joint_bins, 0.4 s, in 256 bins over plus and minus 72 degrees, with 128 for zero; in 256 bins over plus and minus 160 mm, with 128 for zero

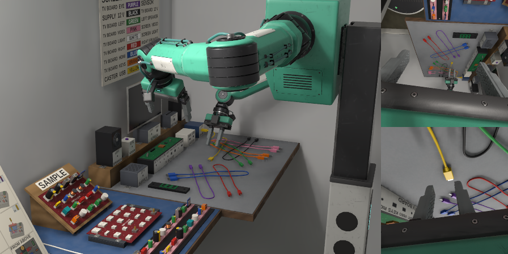R joints 19 61 -48 86 95 -54 -80, 482 -402 64, 7 49 -87, -99 14 0, 33. L joints 44 91 -52 134 109 -63 -61, 377 307 389, 3 -51 -86, 99 -11 9, 110. Torso joints 848. Base. Camera -226 1705 803, 34 -89 -29, -93 -36 1

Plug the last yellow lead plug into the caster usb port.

128 127 128 128 128 128 127 76 128 128 128 128 128 128 128 255 128 128 128 128
